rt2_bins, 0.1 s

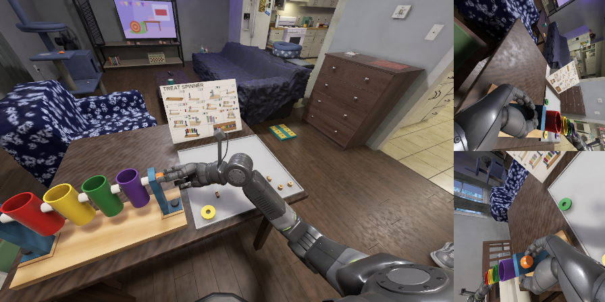R 458 21 205, -1 100 0, 77 1 -64, 39, tips 16 21 124, 24 74 126, 6 75 126, -10 40 66, -21 39 59. L 462 402 200, 1 -100 0, -82 -1 57, 16, tips 16 -31 124, 23 -62 125, 6 -63 125, -10 -43 56, -22 -42 51. Base. Head -21 37. Camera 121 -29 580, 69 -29 -67, -36 -93 4

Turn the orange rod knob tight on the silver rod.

0 135 128 122 126 125 127 157 128 128 128 128 128 128 128 127 128 128 128 128 128 128 128 128 128 128 128 128 128 253 128 126 127 128 129 128 128 129 128 128 128 128 128 128 128 128 128 128 128 128
